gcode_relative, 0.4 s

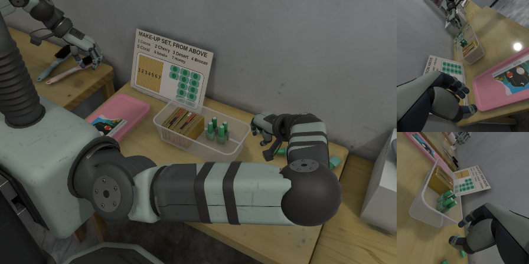R 479 -274 113, 17 17 -97, 39 89 23, 12, tips 12 22 104, 12 57 105, 5 37 62, -8 34 55. L 398 281 175, 1 -1 -100, -47 88 -1, 23, tips 12 -22 104, 18 -57 105, 4 -57 106, -11 -57 102. Base. Camera -146 -520 795, 57 41 -71, 57 -82 -1

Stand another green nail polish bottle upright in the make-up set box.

T1 G91 G1 X-5.6 Y-68.7 Z-3.8 A5.4 B7.8 C-25.7 S12.4
T2 G91 G1 X0.0 Y0.0 Z0.0 A0.0 B0.0 C0.0 S23.2
